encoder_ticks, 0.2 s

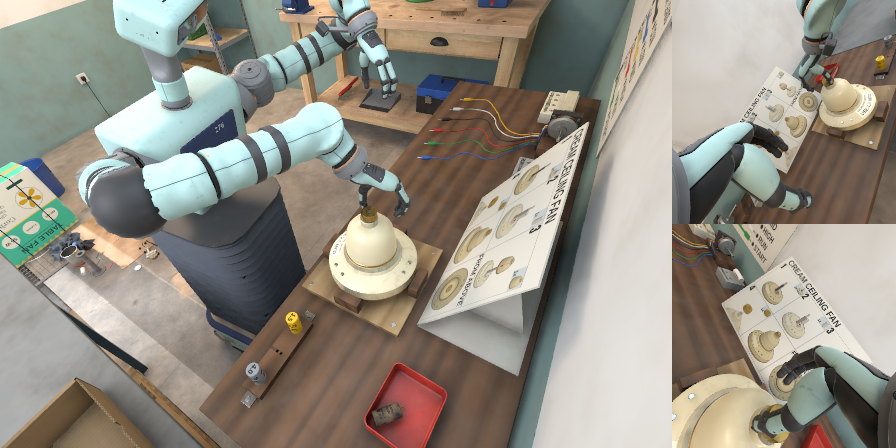R joints 120 49 -90 95 -121 74 -136, 590 -35 183, 0 0 -100, 97 22 0, 50, tips 16 3 104, 20 66 105, 6 66 105. L joints 86 79 -29 115 129 -108 64, 478 216 294, 0 0 -100, -88 48 0, 56, tips 13 -5 105, 18 -73 105, 3 -74 105. Torso joints 175. Base. Camera 770 -467 646, -39 57 -72, 89 45 -13
3411,2610,1020,3126,667,2894,499,50,16,3,104,20,66,105,6,66,105,3023,2950,1713,3351,3511,825,2781,56,13,-5,105,18,-73,105,3,-74,105,175,0,0,2048

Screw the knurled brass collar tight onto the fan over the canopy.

3393,2607,1029,3087,692,2861,439,39,17,15,104,20,65,105,6,65,105,3025,2948,1712,3350,3510,824,2782,56,13,-5,105,18,-73,105,3,-73,105,175,0,0,2048
